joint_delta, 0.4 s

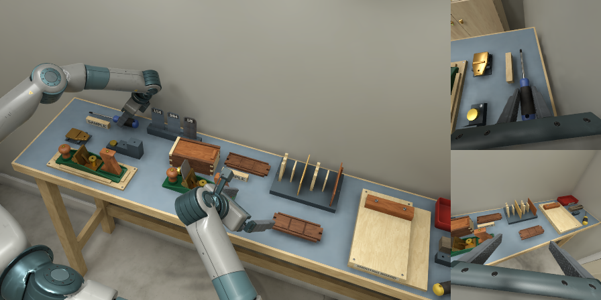R joints 57 67 -27 138 -123 104 61, 565 -415 236, 73 -15 -67, -21 -98 0, 128. L joints 98 10 -128 49 -79 92 139, 755 284 20, -15 50 -86, 96 28 0, 32. Torso joints 674. Base. Camera -80 -747 1200, 58 38 -72, 59 -81 4

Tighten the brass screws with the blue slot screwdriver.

R500499500499500500500500 L497499500498499499500468 B500500500
